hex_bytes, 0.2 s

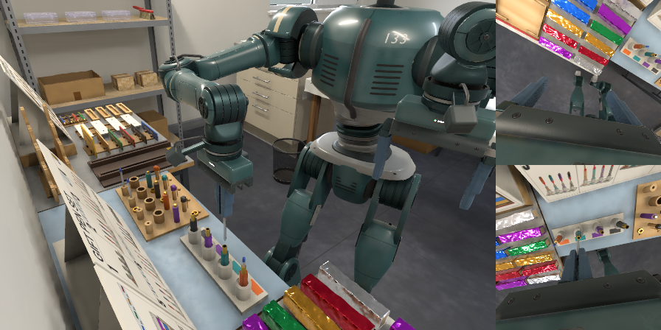R -36 380 481, 0 100 -1, -62 1 79, 4. L 260 254 387, 0 100 0, -80 0 60, 110. Base. Camera 1355, 1 51 86, 100 -2 0

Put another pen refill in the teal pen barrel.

80B804875800800800FF8800800800800800800000800800800
